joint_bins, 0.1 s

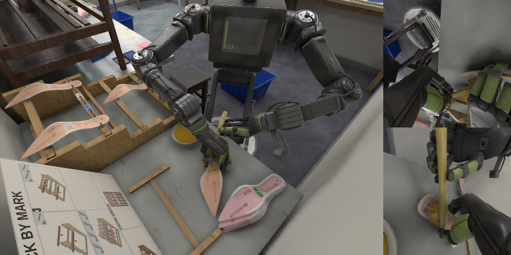R joints 74 27 -79 80 86 -48 -54, 589 -28 824, 43 1 -90, -4 100 -1, 31, tips 15 24 125, 21 68 125, 4 72 125, -10 40 66, -22 39 60. L joints 65 29 -64 85 -72 77 -20, 482 -17 878, 7 -97 -22, 52 -16 84, 3, tips 11 -39 123, 21 -55 127, 4 -58 126, -12 -59 121, -28 -65 110. Torso joints 330. Base. Camera 928 -15 1387, -65 -16 -75, -23 97 -1

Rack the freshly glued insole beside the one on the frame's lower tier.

128 128 128 128 128 128 128 69 128 128 128 128 128 128 128 128 128 128 128 128 128 128 128 129 130 129 133 129 128 132 0 128 128 128 128 128 128 128 128 128 128 128 128 128 128 128 128 128 128 128
